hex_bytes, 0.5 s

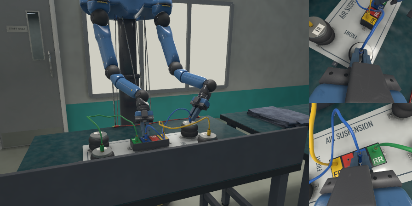R -48 419 1028, 10 74 -66, -99 0 -15, 13. L 205 375 1160, -52 74 -43, -62 1 78, 13. Base. Camera 499, 0 24 97, 100 1 0

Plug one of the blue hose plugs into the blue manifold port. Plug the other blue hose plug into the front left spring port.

7788178867D67A27F8FFF7997F88857D87C27E3FFF800800800
